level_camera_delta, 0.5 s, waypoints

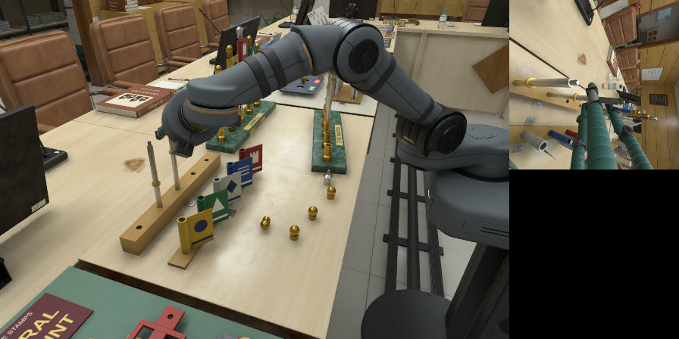R -185 345 733, -42 53 74, -66 -73 15, 42. Base. Camera 535, 0 52 86, 100 0 0

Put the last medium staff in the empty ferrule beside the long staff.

R498501502501500500472 B500499500
